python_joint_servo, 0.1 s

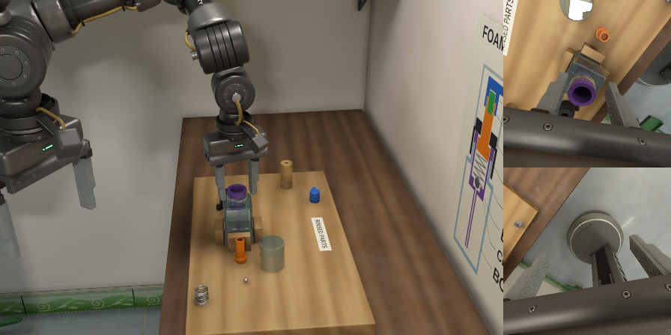R joints 149 25 -122 136 -50 34 -137, 360 -179 343, 0 0 -100, -42 -91 0, 110. L joints 110 27 -122 104 -64 12 99, 526 230 154, 0 0 -100, -91 -42 0, 52. Torso joints 703. Base. Camera 682 -754 738, -11 87 -47, 99 11 -3
right.servo_j([2.597, 0.431, -2.135, 2.368, -0.866, 0.595, -2.391])
right.gripper.move(0.110)
left.servo_j([1.921, 0.478, -2.137, 1.807, -1.111, 0.210, 1.727])
left.gripper.move(0.052)
torso.move(0.703)
base.move(0.000, 0.000, 0.000)

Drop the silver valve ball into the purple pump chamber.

right.servo_j([2.596, 0.433, -2.137, 2.367, -0.866, 0.595, -2.395])
left.servo_j([1.873, 0.349, -2.101, 1.717, -1.118, 0.218, 1.779])
left.gripper.move(0.024)
